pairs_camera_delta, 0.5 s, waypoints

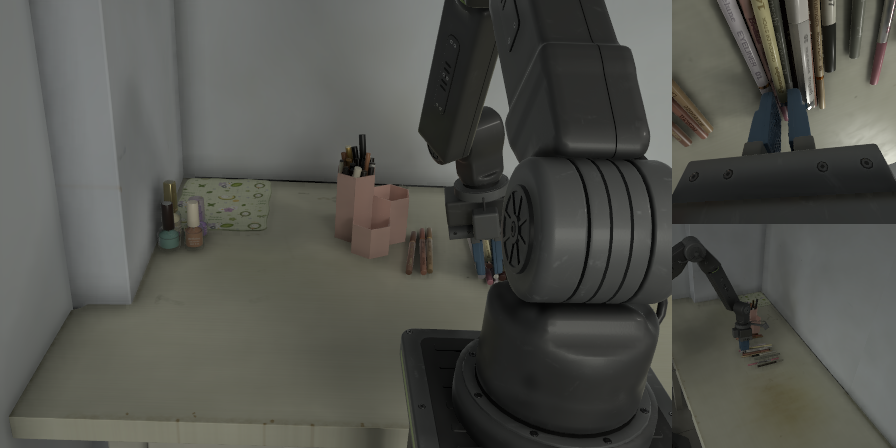R 206 49 964, 17 88 44, 98 -11 -18, 11. Camera 492, 4 -89 -45

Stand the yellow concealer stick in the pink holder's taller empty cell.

position x=+0 y=+0 z=+0 rotation rx=+0.6 ry=+0.0 rz=+0.1 grip=-3
